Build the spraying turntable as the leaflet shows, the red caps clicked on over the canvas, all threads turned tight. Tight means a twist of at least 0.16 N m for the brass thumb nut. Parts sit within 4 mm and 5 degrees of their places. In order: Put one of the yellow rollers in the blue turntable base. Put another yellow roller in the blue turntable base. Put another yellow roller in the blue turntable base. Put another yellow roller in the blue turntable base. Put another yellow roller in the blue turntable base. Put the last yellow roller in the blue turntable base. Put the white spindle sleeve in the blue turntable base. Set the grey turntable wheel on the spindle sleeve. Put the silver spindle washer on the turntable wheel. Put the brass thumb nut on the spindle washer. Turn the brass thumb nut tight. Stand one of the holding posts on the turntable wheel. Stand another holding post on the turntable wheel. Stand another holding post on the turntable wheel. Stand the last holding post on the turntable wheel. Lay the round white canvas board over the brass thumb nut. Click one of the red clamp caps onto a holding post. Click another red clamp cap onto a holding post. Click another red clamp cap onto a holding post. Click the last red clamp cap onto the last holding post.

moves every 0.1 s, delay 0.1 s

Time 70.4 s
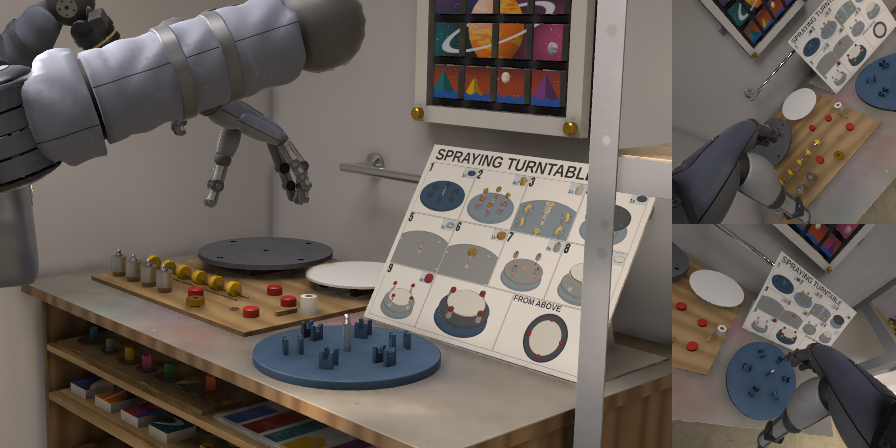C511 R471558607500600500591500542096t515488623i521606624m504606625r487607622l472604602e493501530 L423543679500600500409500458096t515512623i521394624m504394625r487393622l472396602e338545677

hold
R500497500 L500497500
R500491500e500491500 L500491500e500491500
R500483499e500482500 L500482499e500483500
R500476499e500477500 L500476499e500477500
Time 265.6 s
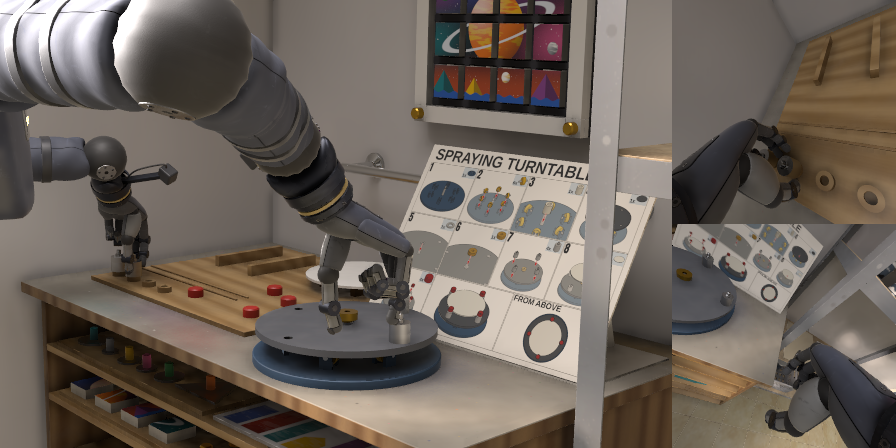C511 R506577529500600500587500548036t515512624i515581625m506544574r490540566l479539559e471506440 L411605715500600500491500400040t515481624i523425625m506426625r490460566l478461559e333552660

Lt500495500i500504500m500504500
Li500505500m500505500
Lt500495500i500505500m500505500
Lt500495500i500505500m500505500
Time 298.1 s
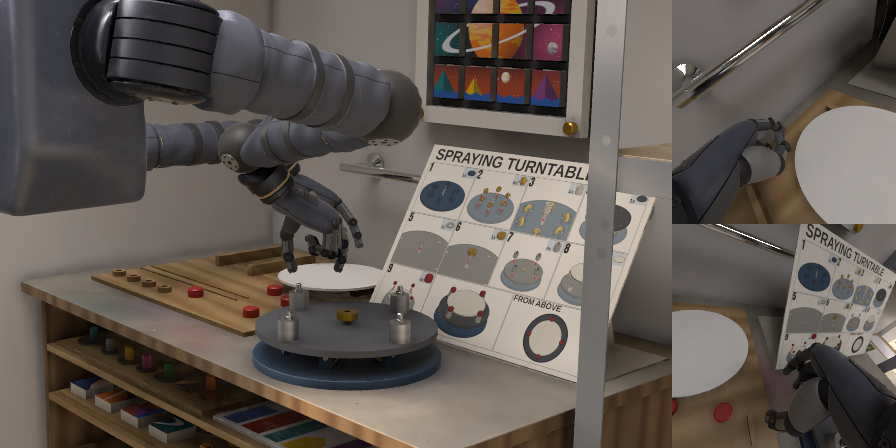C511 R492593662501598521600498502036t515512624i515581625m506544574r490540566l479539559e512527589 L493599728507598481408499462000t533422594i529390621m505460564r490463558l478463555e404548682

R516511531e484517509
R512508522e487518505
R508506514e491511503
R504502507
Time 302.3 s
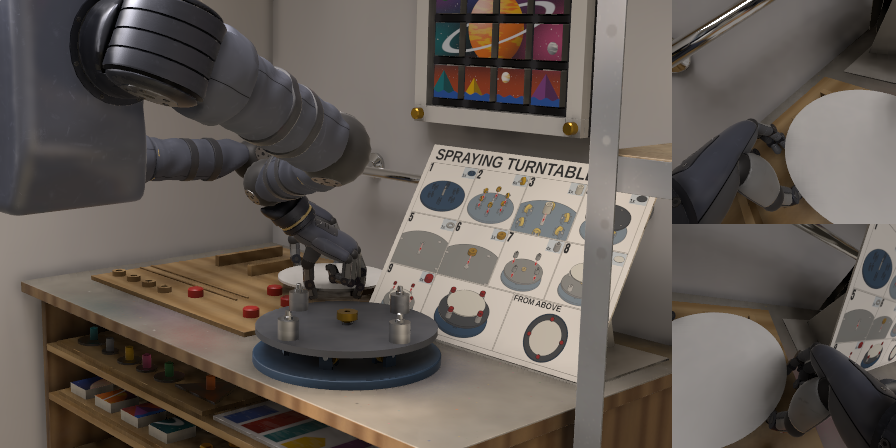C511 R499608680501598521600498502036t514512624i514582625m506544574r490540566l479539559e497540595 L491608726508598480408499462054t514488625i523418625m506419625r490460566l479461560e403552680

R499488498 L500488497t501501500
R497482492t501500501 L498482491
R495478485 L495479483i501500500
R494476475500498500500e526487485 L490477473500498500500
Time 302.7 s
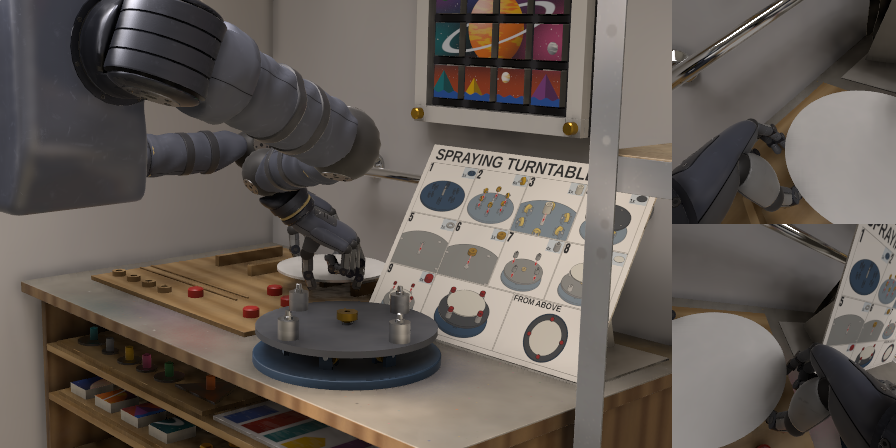C511 R498604678501598521600498502037t514512624i515583626m506544574r490540566l479539559e500539594 L491604725507598480408499462055t514488625i523418625m506419625r490460566l479461560e400552681

R493478467500495500500t501502500i501498500 L486479464500496501500e463509503
R493480462500494500500t501509499i501491499m500500498r500500499l500500499 L484481459499494500500
R493482461500493500500t502518498i502483498m500500497r500500497l501500497 L483482457499494500500
R493484461500493500500t502520497i502479497m500500497 L483485457499494500500t502501500
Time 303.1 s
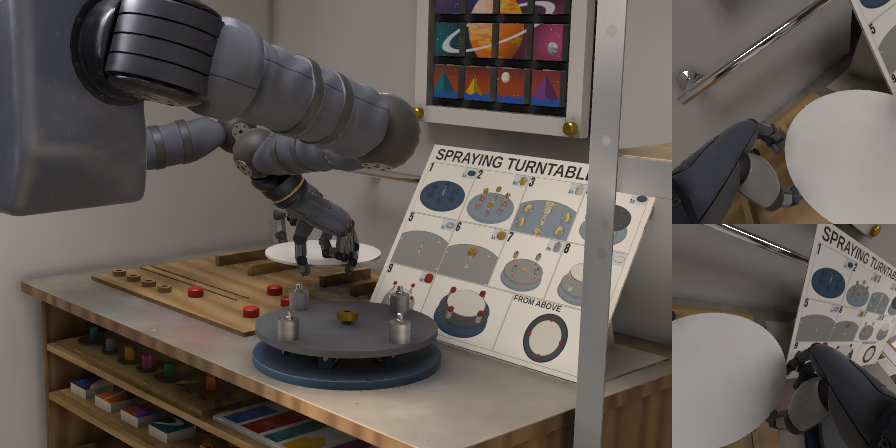C511 R495594663500598521600498508032t514515624i515580625m506544573r490540565l478539559e512534586 L484594709509598481411499455055t514488624i524418625m506419625r490460566l479461560e385556682

R493486463500493500500t502510499i501489499m500500497r500500497l501501497e522486477 L484487459499494500500
R494488468500494501500t501499500i501500500m500500497r500500497l501501497e518480483 L487489463499495500500
R495491473499496501500t501494501i500506501m500500497e513479489 L490491469500497500500
R496494481499498500500t501493501i500506501m500500497r500500497l500500498e508486493 L493494478500499500500
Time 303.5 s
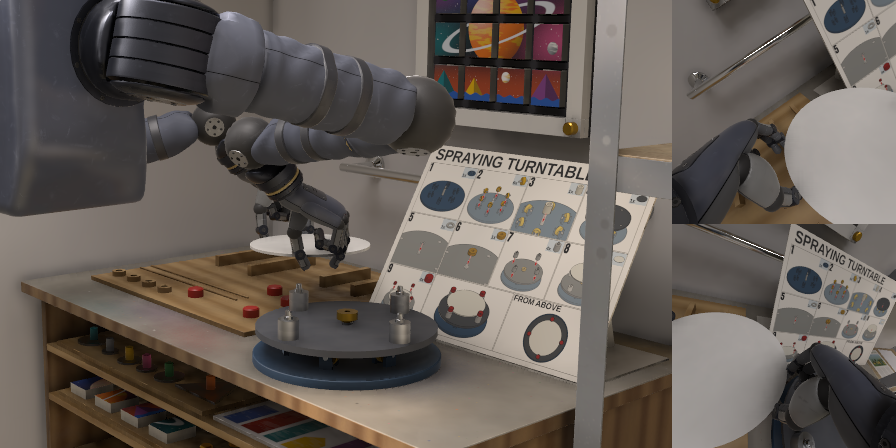C511 R492588647498598521598498517017t514525623i516570624m506544569r490540561l479540555e521528576 L477588692510598482415499447055t515488624i523418625m506419625r490460566l479461560e374559680

R497496488499498500500t501493501i500506501m500500497r500501498l500501499 L496496486499499500500
R498498494t501494500i500504500m500500499 L498498493i501501500
Rt501496500i500503500m500500501r499501501l500500501 Lt500499500
R499499500500500500500t500497500i500502500m500500503r499500502l500499502 Lt499499500
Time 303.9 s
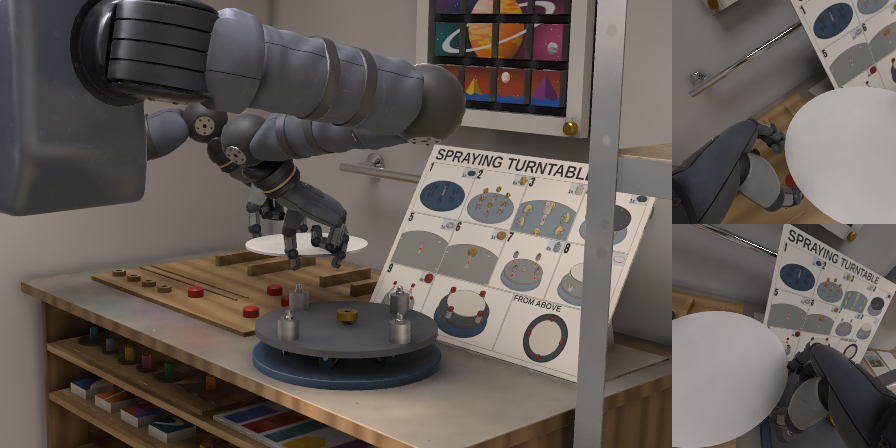C511 R491587643497598520598499519028t515517624i515577625m506544566r490541559l479541553e524524573 L475587687510598482416499445056t516489625i524418625m506419625r490460566l479461560e371560679

Rt500498500m500500503r500500503l500499503
Rt500498500i500501500m500500503 B499500498
Ri501501500r500500502 B496500490
R500500500m500500502l500500501 Li501502500 B491500475
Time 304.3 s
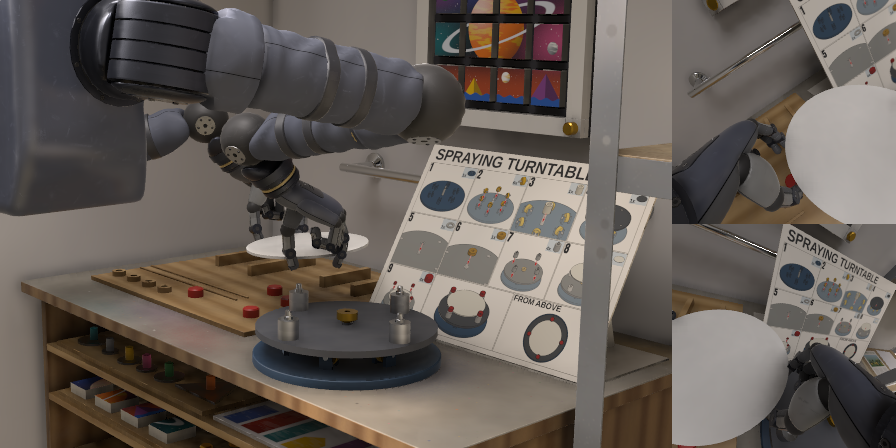C511 R491587642497598520598499519032t515515624i514580625m506544570r490541562l479540556e524524573 L476587687510598481416499446055t515488624i524418625m506419625r490460566l479461560e372560679

Rt501499500r500500501 L501499498 B485501458
R501499497r500500501l500500501 B480501444
Rm500500501 L501498496 B476501436
B474502432
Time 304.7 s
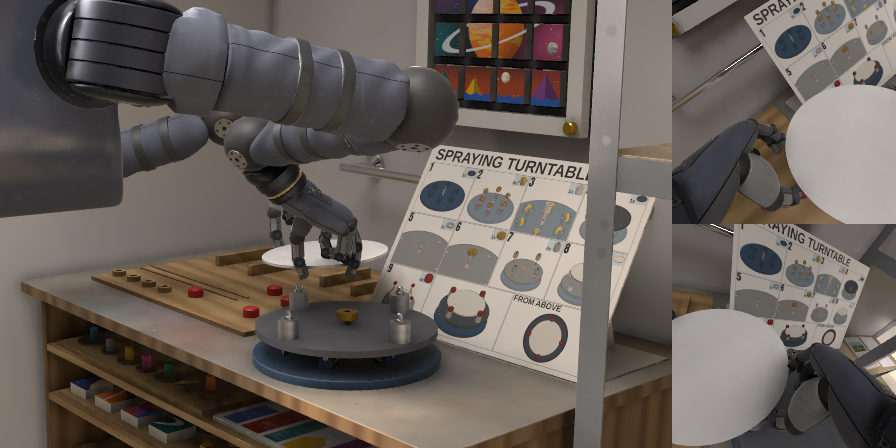C511 R496587625500598521600499506033t515514624i515580625m506544571r490541564l478540557e520524555 L486587671508598480409499458055t515488624i524419625m506419625r490460566l479461560e381560677

L500500499 B475502431
Rl501500501 L500500499500501500500 B477502436
B480501447
Rr500500501 Li501501500 B484501460
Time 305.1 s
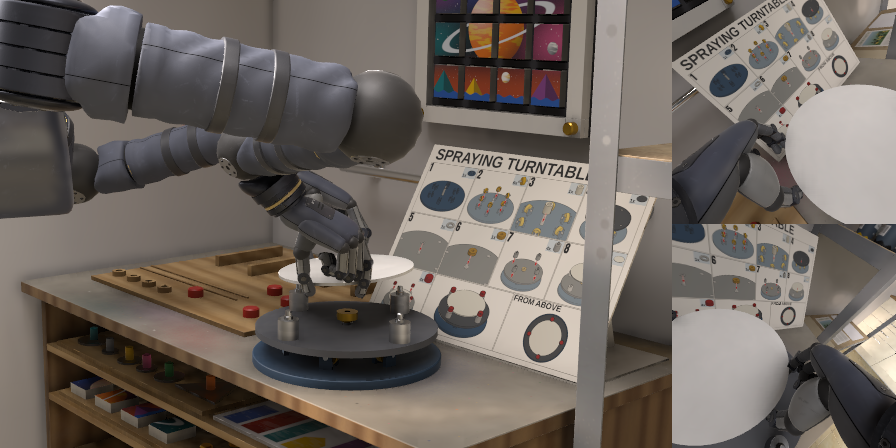C511 R498587598504598520599499485033t515514624i515580625m506543572r490541564l479540558e507524525 L498587645504598479403499477055t515488624i524419625m506419625r490460566l479461560e396560673

L499501501 B490501475
R500500503 L499501502i501500500 B496500490
L500501502
R501501503
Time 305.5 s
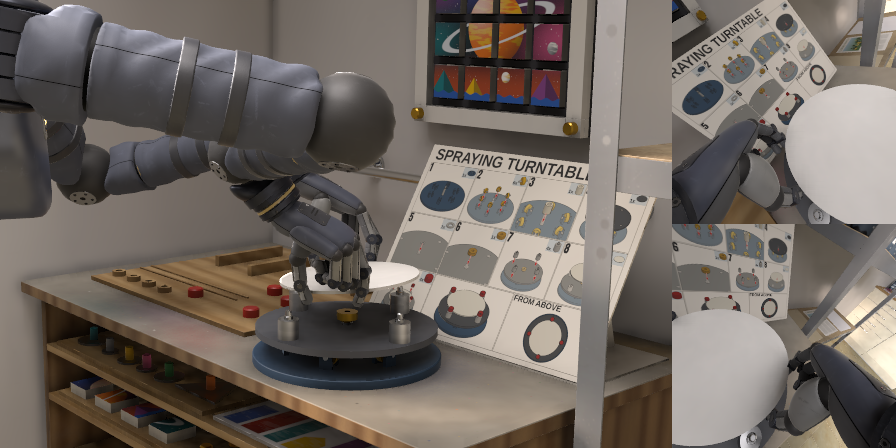C511 R497587589506598520598498479033t515514624i515580625m506543572r490541565l479540559e500524513 L500587637502598479401499483055t515488624i524418625m506419625r490460566l479461560e402560670

Rm500500501
hold
Li500501500
hold
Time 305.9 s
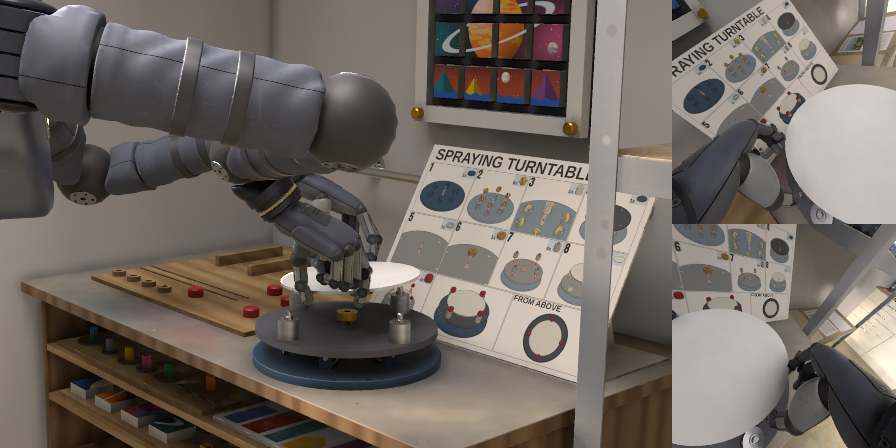C511 R497587590506598520598498479033t515514624i515580625m506543573r490541565l479540559e500524513 L500587637502598479401499483055t515488624i524418625m506419625r490460566l479461560e402560670

hold
R499505499501500503500 L499504499501500503500
R497510497502500505500 L497507497502500505500i501502500
R498514497502500505500t500499500 L498511497502500505500
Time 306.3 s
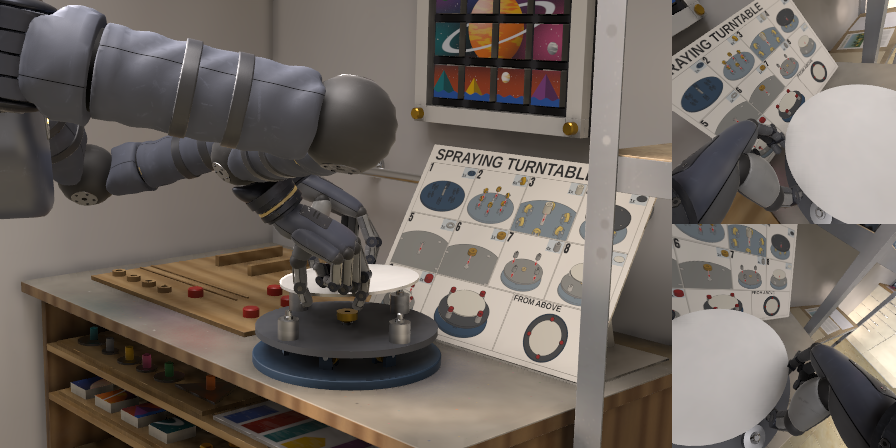C511 R497589590503598521598501479033t515514624i515580625m506543573r490541565l479540559e500525513 L500588637499598480402496483055t515488624i523418625m506419625r490460566l479461560e402560670

R499515498502500503500 L499513498502500504500
R499513500501500502500 L500512499
R500510501 L500510500
R500508500 L499508500
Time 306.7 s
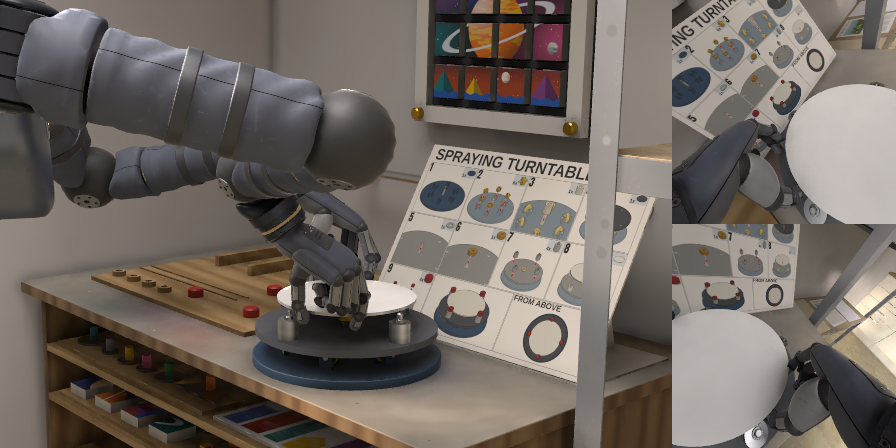C511 R496595589499597523598506479034t515513624i515580625m506543573r490541565l479540559e500528510 L499593637495598482402492482055t515488624i524419625m506419625r490460566l479461560e404561668

R500507500 L499507499
R500504500 L500504499
Li501500500
hold
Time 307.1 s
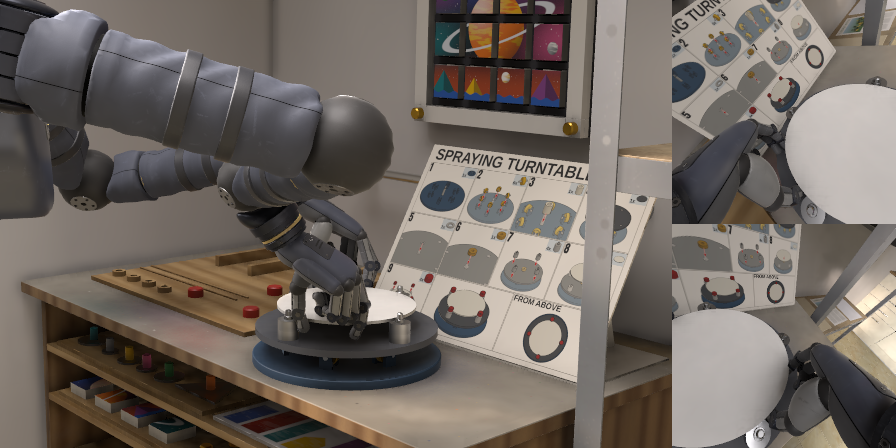C511 R496597589499597523598506479034t515513624i515580625m506543573r490541565l479540559e499530510 L499596637495598482402492482055t515488624i524419625m506419625r490460566l479461560e403562668

hold
R499501496 L500500503
R499500493 L500500507
R499500491t500499500i500501500m500500501r500499501l500499501 L501500510i499500500
R500499491t500496500i499504500 L501499510t500504500i499496500m500496500
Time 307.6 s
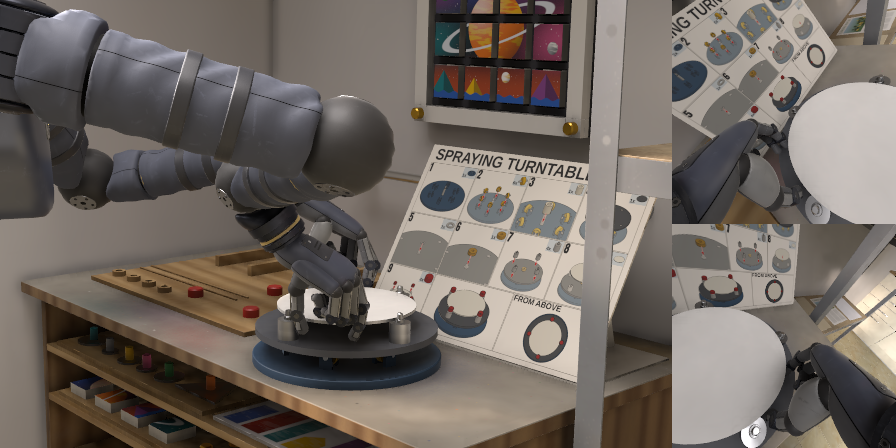C511 R496597588499597523598506479034t515513624i515580625m506543573r490541565l479540559e499530509 L499596638495598482402492483055t515488624i525419625m506419625r490460566l479461560e402562668

R500494494i500505500m500500501l500500501 L500494506
R500488497t500496500 L500487503t500503500
R500480497 L500479502
R499475497 L500475502
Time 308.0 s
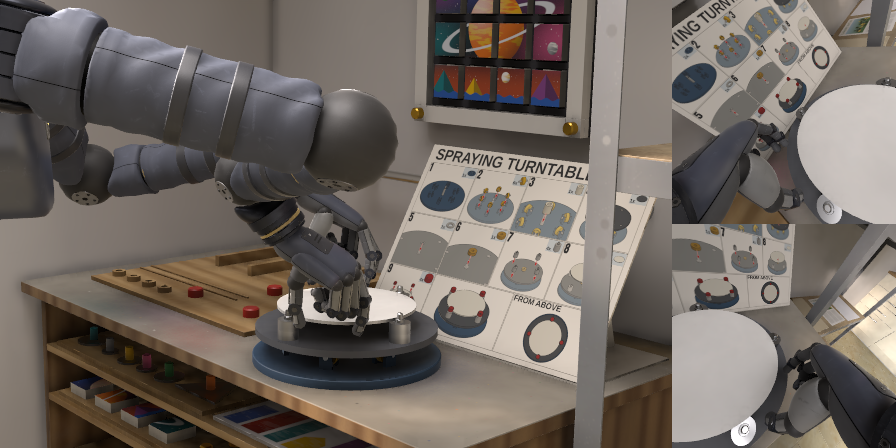C511 R496594585499597523598506479040t515509624i515585625m506543574r490540566l479539560e500528506 L499592641495598482402492483062t515491625i524415625m506415625r490460566l479461560e403560670

R499477498 L500478502
R500483498t501502500i500499500 L499484502t500496500i500504500m500504500
R501485498t501510500i500491500m500500499l500500499 L494492504t500495500i500505500m500505500
R501484496500499500500t500503500i500497500m500500501l501500500 L487499507500499500500t500495500i500505500m500505500
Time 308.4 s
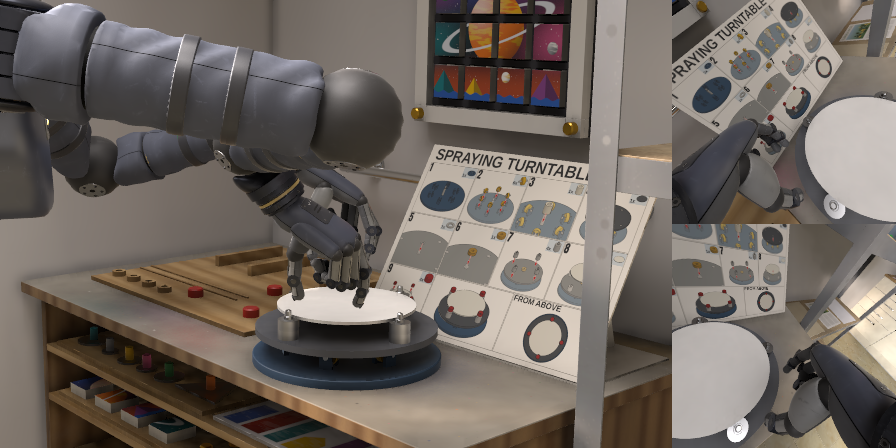C511 R496584584499597523598506479040t515509624i515585625m506543574r490540566l479539560e501523505 L499583642495598482402492483058t515490625i524417625m506417625r490460566l479461560e404557671

R502484487498494499500t500512499i500488499m500500499r500500499l500500499 L477502511502494500500t500496500i500505500m500505500
R503487477497489498500t500498500i500502500m500500501r500500501l500500501 L469502515504490500500t500496500i500505500m500505500
R504492471496486498500 L465502515505487500500t500496500i500504500
R504496471496484498500r500500501 L464502515505485500500t500499500i500501500m500501500
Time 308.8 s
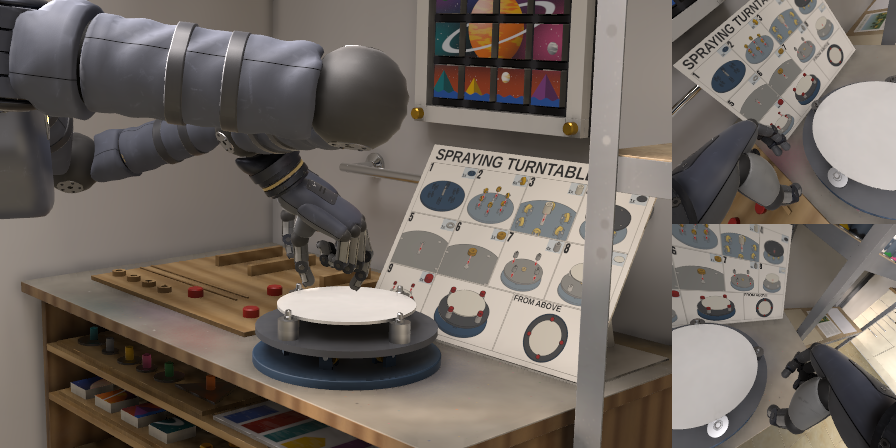C511 R497578577498598520599504490029t515516624i515578625m506543574r490540566l479539560e502518498 L488584648497599485404493472046t515484625i524423625m506423625r490460566l479461560e395556675

R504498474496484498500 L465504516505485501500t500495499i500503499m500503499r500500498l500500499
R504499476496484498500l500500499 L466506517506485501500t500498500i500501500m500501500r500500499
R504499477496484498500t500499500 L467512516506485500500t500494500i500503500m500503500r500500499l500500499
R503500476496484498500 L470519513505485500500t500501500i500499500m500499500r500500501l501500500
